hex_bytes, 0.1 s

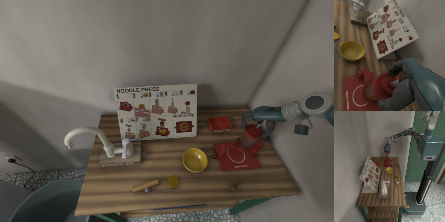R 356 516 353, 0 100 -2, -78 1 62, 58, tips 14 7 125, 24 81 126, 6 80 125, -10 40 60, -21 40 55. Base. Camera 1543, 0 75 66, 100 0 0

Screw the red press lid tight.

7FE7F48007FC8059928C9800800800800800800800800800800800800800800800800800800
